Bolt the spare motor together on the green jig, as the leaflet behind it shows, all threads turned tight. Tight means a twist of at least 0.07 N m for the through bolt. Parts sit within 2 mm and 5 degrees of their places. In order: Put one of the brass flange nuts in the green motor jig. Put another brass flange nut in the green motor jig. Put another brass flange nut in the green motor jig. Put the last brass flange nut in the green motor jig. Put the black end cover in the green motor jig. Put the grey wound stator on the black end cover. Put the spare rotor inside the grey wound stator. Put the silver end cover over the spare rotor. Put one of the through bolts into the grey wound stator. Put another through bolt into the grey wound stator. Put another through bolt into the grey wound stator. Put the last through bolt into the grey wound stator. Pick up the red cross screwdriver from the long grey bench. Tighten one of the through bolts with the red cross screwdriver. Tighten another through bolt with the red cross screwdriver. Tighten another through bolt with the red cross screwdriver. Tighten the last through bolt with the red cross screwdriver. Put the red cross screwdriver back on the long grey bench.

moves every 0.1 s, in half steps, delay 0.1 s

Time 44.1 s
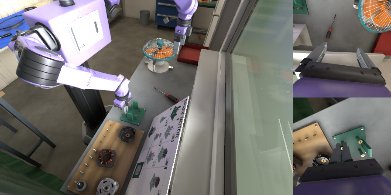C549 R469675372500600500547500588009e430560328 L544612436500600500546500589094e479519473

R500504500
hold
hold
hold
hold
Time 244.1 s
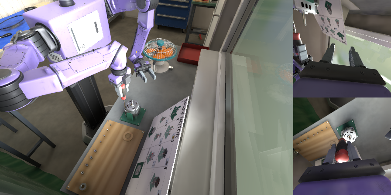C549 R471633371500600500557500582034e409569315 L505643406544506410590501544047e499558452

R500500500500524500500
R500500500500542500500
R498500501500542500500
R498500501500524500500
hold
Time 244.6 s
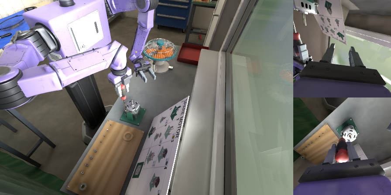C549 R471633371500600500569500572033e409567315 L505643406544506410590501544047e499558452

hold
R499500498500534500500e500500500
R499500498500558500500
R499500498500556500500
hold
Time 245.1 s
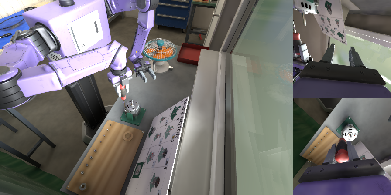C549 R470633371500600500583500556033e409566315 L505643406544506410590501544047e499558452

R500500500
hold
hold
R500500500500532500500
R500500500498556501500e501488502
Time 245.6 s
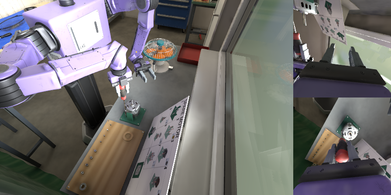C549 R470633371500600500587500549034e409565315 L505643406544506410590501544047e499558452

R500500500500556500500
hold
hold
hold
hold
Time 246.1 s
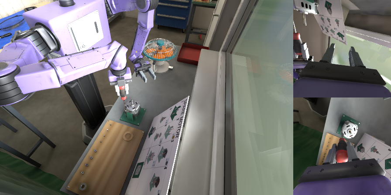C549 R470633371500600500597500524030e409564315 L505643406544506410590501544047e499558452

R498500501500500500500
R500498500500492500500
R500496500500482500500
R500496500500470500500
R500496500500462500500
R500496500500456500500e502510499
